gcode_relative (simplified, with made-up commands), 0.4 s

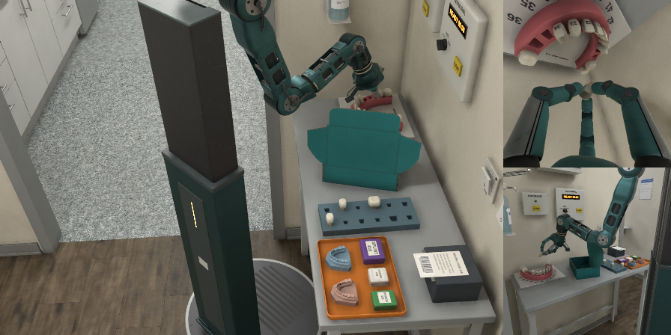R 559 -51 164, 67 28 -69, 29 76 58, 16, tips 0 -17 151, 14 8 152, -14 8 152. Base. Camera -745 -1003 1135, 48 61 -63, 74 -67 -7

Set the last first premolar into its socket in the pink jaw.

G91 G1 X18.4 Y26.6 Z-11.0 A-18.9 B5.8 C30.7 S2.0
